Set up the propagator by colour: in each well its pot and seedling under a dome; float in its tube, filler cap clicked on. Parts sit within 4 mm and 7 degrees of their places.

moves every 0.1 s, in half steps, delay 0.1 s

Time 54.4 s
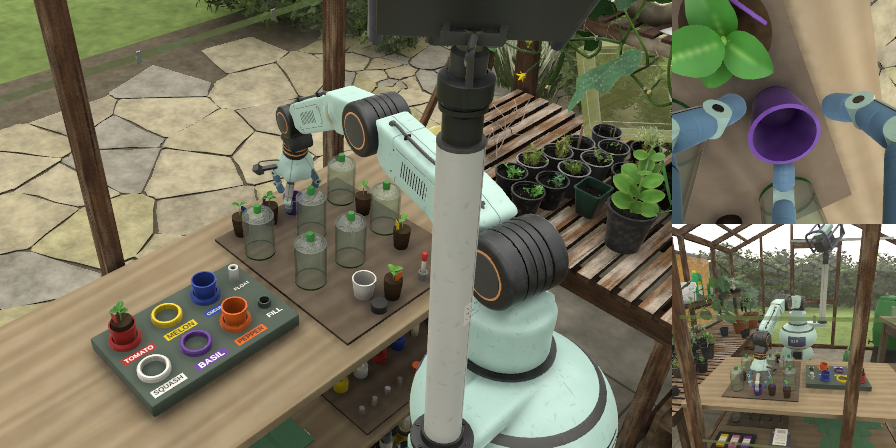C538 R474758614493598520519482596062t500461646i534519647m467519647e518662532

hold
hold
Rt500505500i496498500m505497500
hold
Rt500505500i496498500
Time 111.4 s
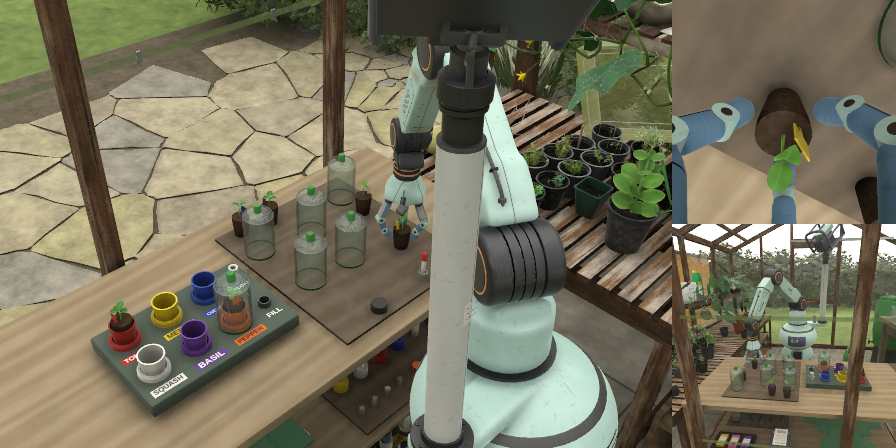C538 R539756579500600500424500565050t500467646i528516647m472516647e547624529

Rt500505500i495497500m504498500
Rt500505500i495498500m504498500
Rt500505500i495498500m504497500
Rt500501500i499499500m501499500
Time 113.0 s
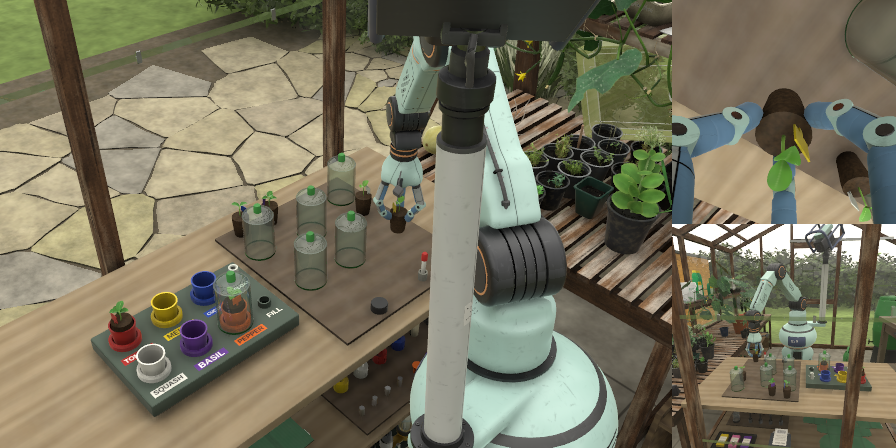C538 R535740577500600500424500565036t500474646i522512646m477513646e546615522

R445412472
R441412469
R436422465
R430434464498502500500
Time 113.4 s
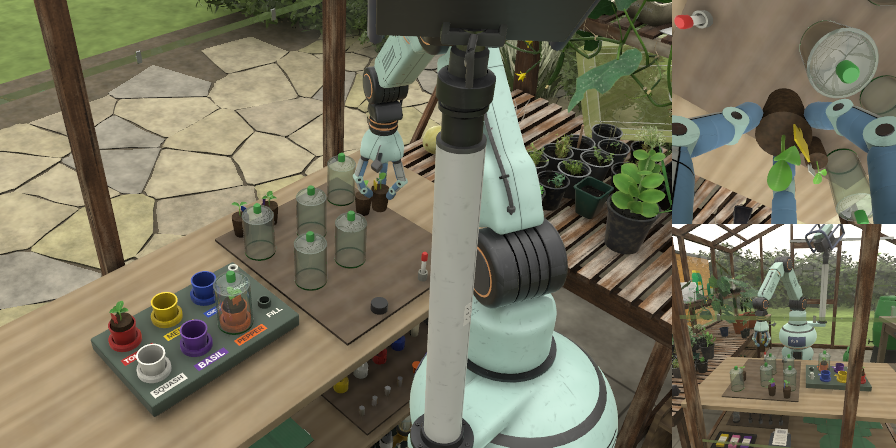C538 R523721570501600501425500566036t500474646i522512646m477513646e543603509

R419454458498504502500
R410476453
R405490450500502500500
R405498450500504500500
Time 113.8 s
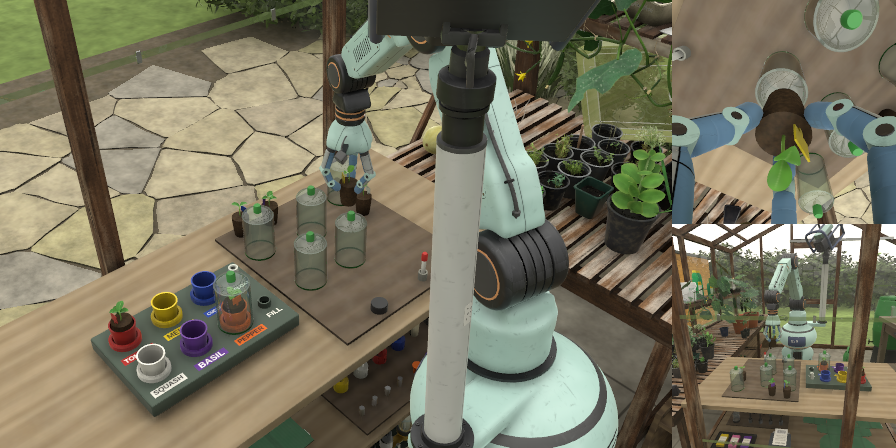C538 R504713560500600500426500567036t500474646i522512646m477513646e538599500

R403502448
R403504448498504500500
R405508450
R407514449500504502500
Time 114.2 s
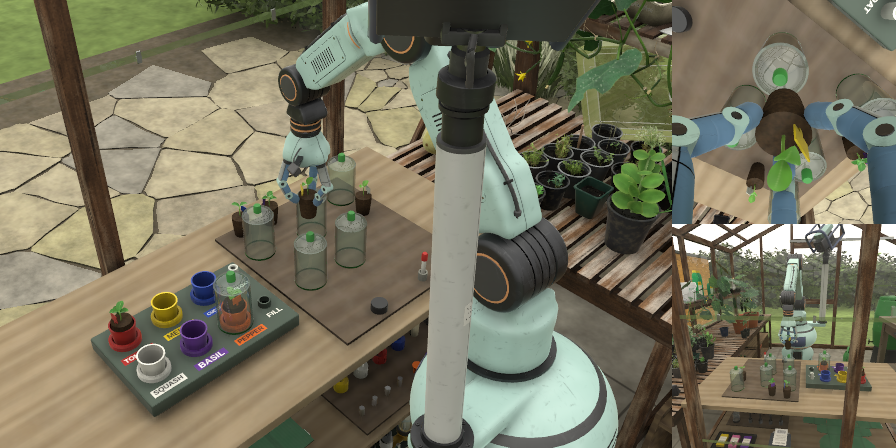C538 R483713549501600500428501569036t500474646i522512646m477513646e529600496

R408520451
R408526451500502502500
R410530451500504500500
R410530451
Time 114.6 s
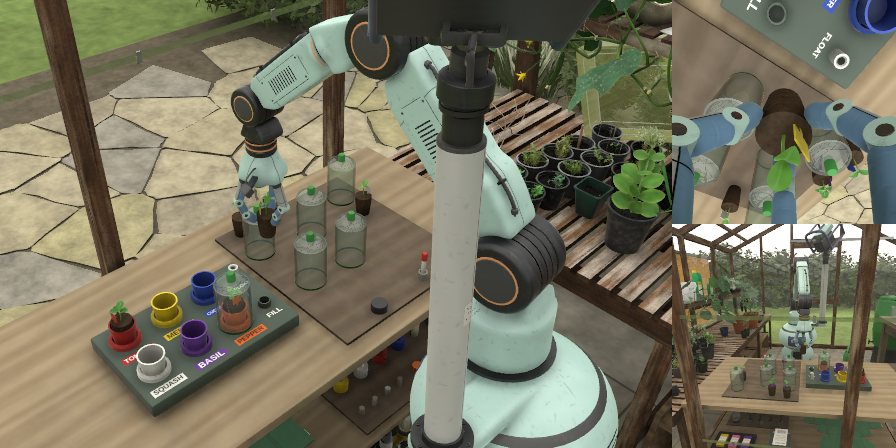C538 R462718538501600500430500571036t500474646i522512646m477513646e518605493

R408528451498502502500
R410528451498504502500
R409530449
R410530451500502502500
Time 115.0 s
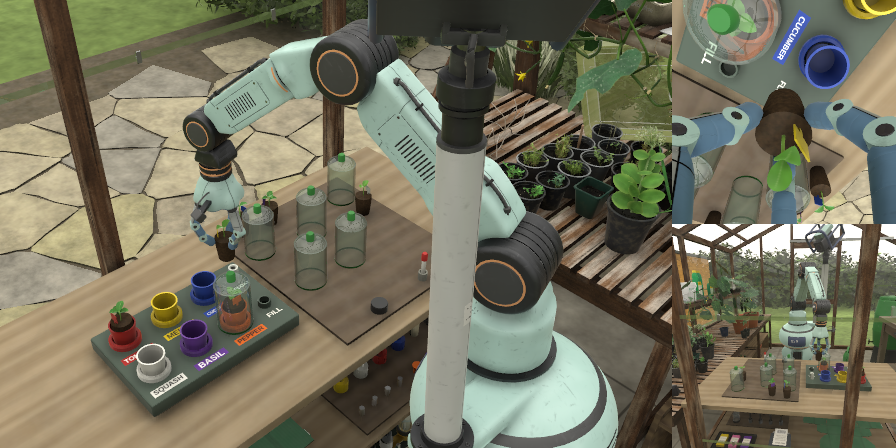C538 R442724528501600500432501573036t500474646i522512646m477513646e505613491

R412528453500502502500
R416526456500502502500
R428524462500502502500
R440520467
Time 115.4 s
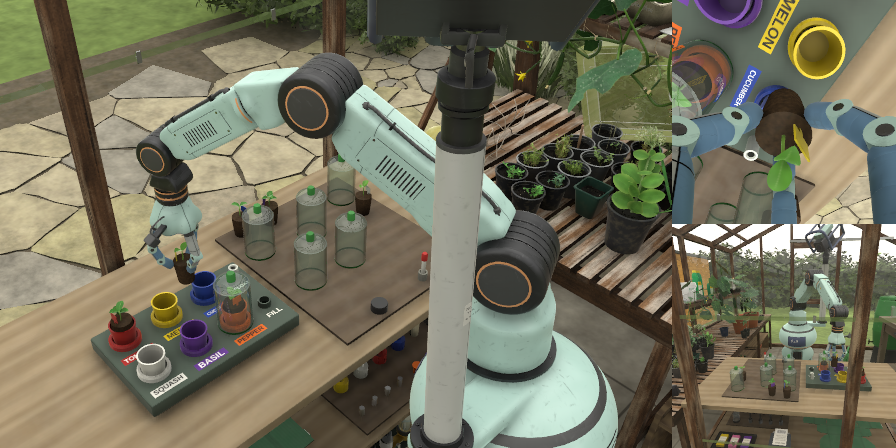C538 R423730518501600500433500574036t500474646i522512646m477513646e493625487

R454514475
R467510483
R482506491
hold
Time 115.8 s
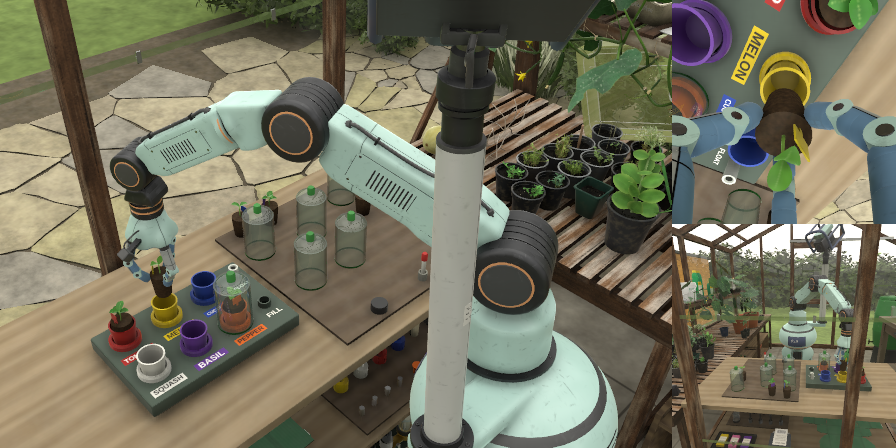C538 R413733513500600500433500574036t500474646i522512646m477513646e487634484

hold
hold
R502512500
R504526497
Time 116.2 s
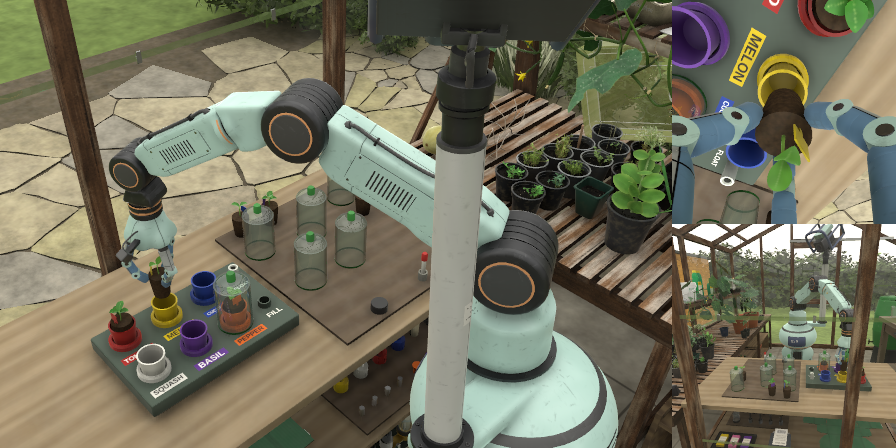C538 R413734513500600500433500574036t500474646i522512646m477513646e486634484

R504536497
R502540500
R500540500i495496498m505496498
R500538500
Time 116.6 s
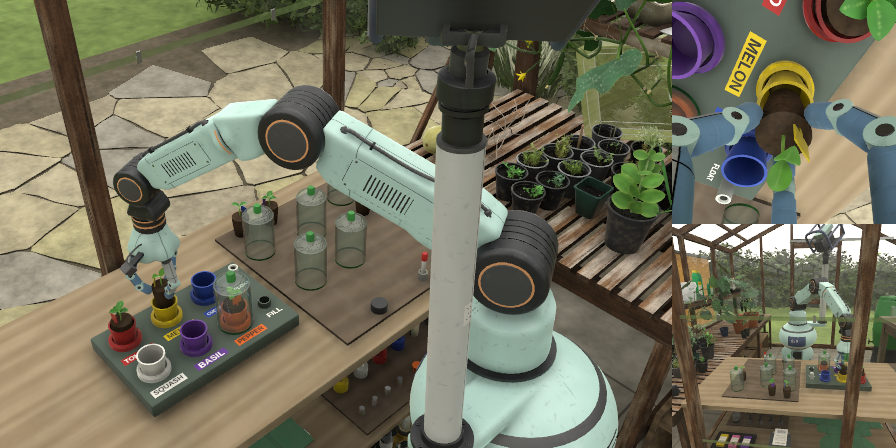C538 R414742512500600500433500574036t500474646i522512646m477513646e485637485

R498528500
R500520500
hold
hold
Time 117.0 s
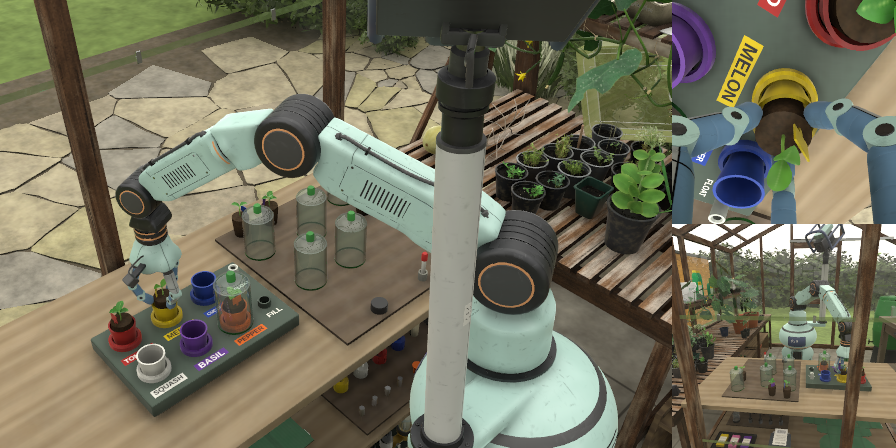C538 R414748512500600500433500574036t500474647i522512646m477513646e484641485

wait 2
Rt500503499i497498499m503498499
Rt500501500i499500500m501500500
Rt500498500i502501500m498501500
Rt500496500i504502500m496502500
Rt500496500
Rt500497500i503502500m498501500
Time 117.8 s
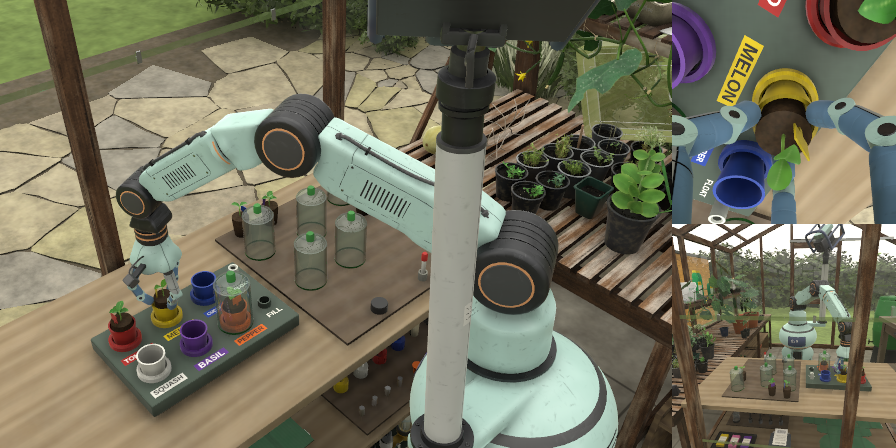C538 R414747512500600500433500574041t500472647i524513647m475514647e484641485

hold
hold
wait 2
R500482500t500498500i502501500m499501500
R500460500
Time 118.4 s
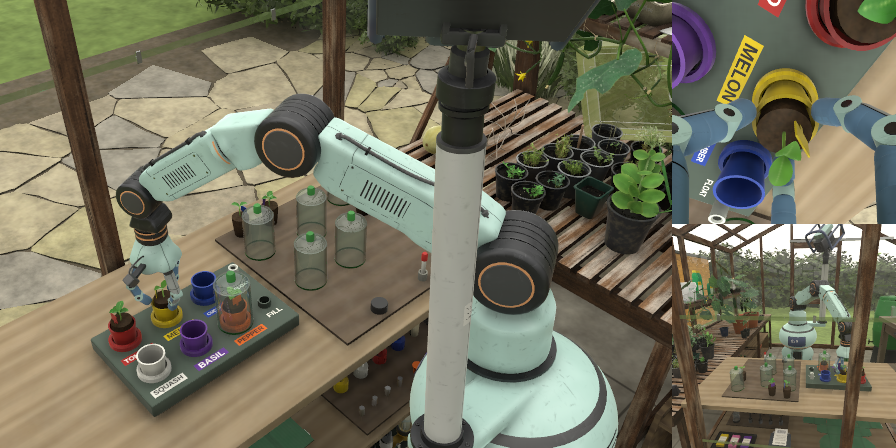C538 R414747512500600500433500574047t500469647i527515647m473515647e484641485

R500436500i501501500m499501500
R501424506500502500500
R510426527500508500500
R520438550500516500500
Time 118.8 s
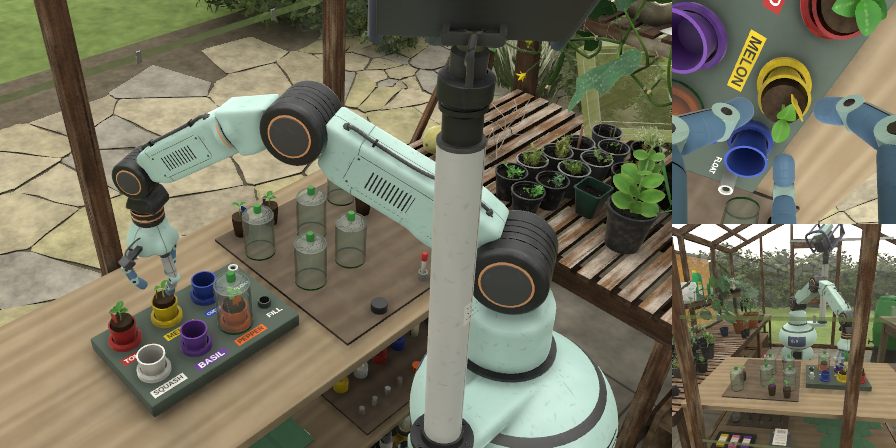C538 R414735513500600500433499575050t500467647i528516647m472516647e487634484

R527466569498526500500
R528490579498532502500
R528502579500534502500
R527504571500534502500
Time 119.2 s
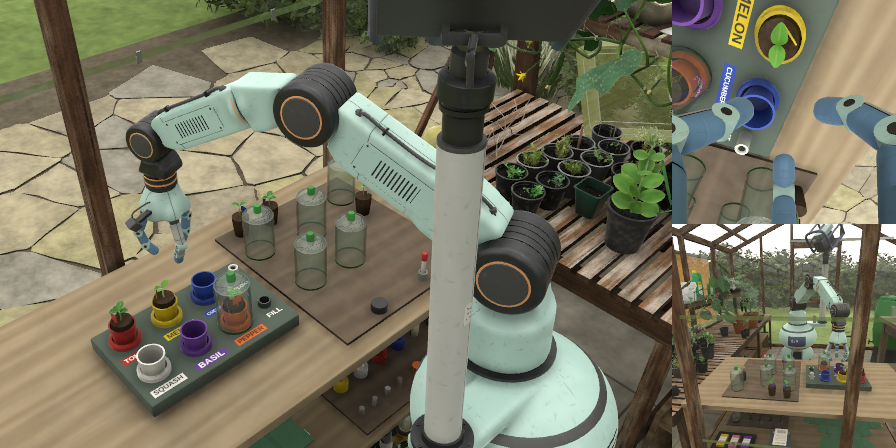C538 R419726527498600500448500585050t500467647i528516647m472516647e492630491

R526502567501536504500
R524502565503536504500
R523502561502534502500
R523502557500536502500
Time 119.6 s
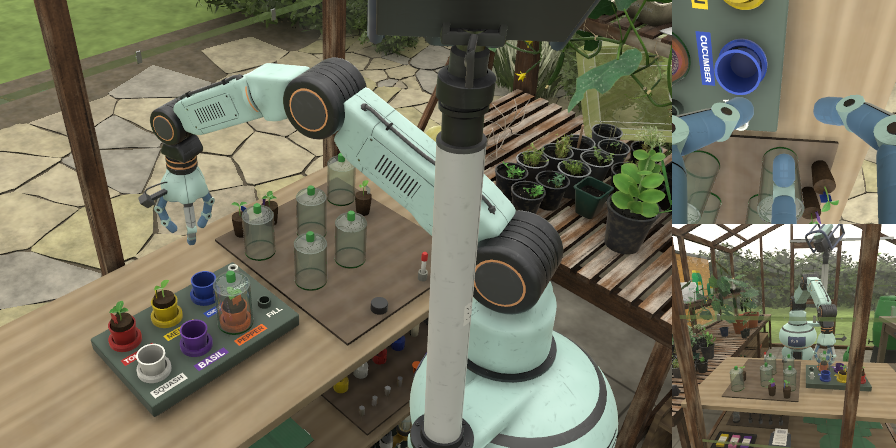C538 R425727542496600501472498596050t500467647i528516647m472516647e495632498

R521502556500536502500
R521502558502534502500
R523502559502534502500
R523502559503534504500
